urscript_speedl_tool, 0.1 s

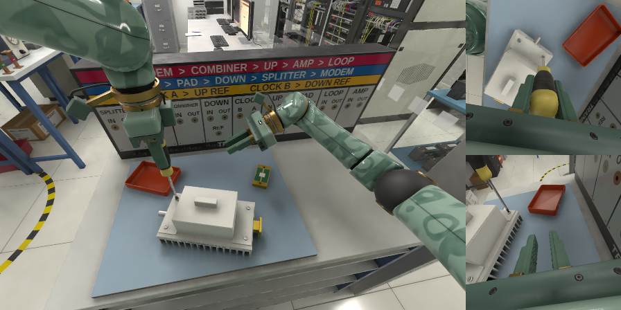R -7 362 409, -87 46 -19, -22 0 98, 20. L -146 272 278, 1 100 -1, -24 1 97, 29. Base. Head -7 44. Camera 491, 0 70 72, 100 0 0

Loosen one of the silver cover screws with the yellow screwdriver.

speedl(in_tool([0.000, 0.000, 0.000, 0.00, 0.00, 0.00]), a=5) # right
rq_move(209) # right
speedl(in_tool([0.001, -0.003, -0.027, 0.01, -0.03, 1.23]), a=5) # left
rq_move(255) # left
set_base([0.000, 0.000, 0.00])
set_head([0.00, 0.00])
